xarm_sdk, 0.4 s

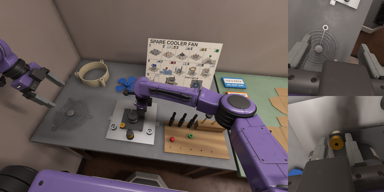R 480 64 43, 0 0 -100, -100 0 0, 36. L 382 396 273, 6 -37 -93, -99 -17 1, 94. Base. Head 8 54. Camera 123 10 681, 58 8 -81, 13 -99 0
right.set_servo_cartesian([480.1, 64.2, 43.4, 179.8, 0.0, -89.9])
right.set_gripper_position(329)
left.set_servo_cartesian([381.6, 396.0, 273.0, 179.6, -22.1, -80.2])
left.set_gripper_position(850)
base.move(0.0, 0.0, 0.0)
head.move(7.7, 54.0)

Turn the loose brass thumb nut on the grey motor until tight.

right.set_servo_cartesian([479.6, 64.1, 43.3, 179.7, 0.0, -119.3])
right.set_gripper_position(178)
left.set_servo_cartesian([381.5, 396.0, 272.9, 179.6, -22.0, -80.2])
